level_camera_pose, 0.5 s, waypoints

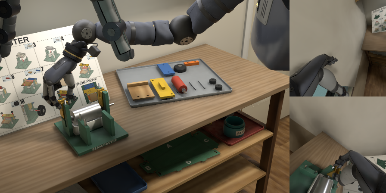R -268 495 875, 0 100 -3, -85 -2 -53, 15, tips 15 30 124, 24 59 126, 6 61 125, -10 43 56, -22 42 51. L -82 105 286, 0 100 0, 99 0 -12, 96, tips 15 12 123, 21 -106 124, 4 -106 125, -13 -107 122, -28 -104 102. Base. Camera 619, -2 48 88, 100 4 0
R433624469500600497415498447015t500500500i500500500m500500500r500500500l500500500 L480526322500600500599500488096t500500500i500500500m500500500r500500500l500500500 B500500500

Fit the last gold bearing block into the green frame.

R433625469500600497415498447001t501505499i499496499m500498500
